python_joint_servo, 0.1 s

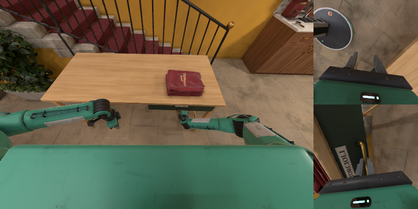R joints 42 30 -105 69 -27 -48 34, 606 -236 722, 81 -3 -58, -58 0 -81, 10. L joints 52 61 -85 132 53 -79 5, 380 250 985, 7 0 -100, 93 37 6, 50. Torso joints 831. Base. Head 0 57. Camera 123 0 1608, 54 0 -84, 0 -100 0
right.servo_j([0.734, 0.528, -1.840, 1.202, -0.467, -0.831, 0.589])
right.gripper.move(0.010)
left.servo_j([0.904, 1.071, -1.487, 2.297, 0.930, -1.387, 0.082])
left.gripper.move(0.050)
torso.move(0.831)
base.move(0.000, 0.000, 0.000)
head.move(0.002, 1.001)

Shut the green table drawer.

right.servo_j([0.740, 0.521, -1.841, 1.188, -0.465, -0.816, 0.577])
right.gripper.move(0.000)
left.servo_j([0.905, 1.069, -1.486, 2.292, 0.932, -1.387, 0.080])
head.move(0.002, 0.999)
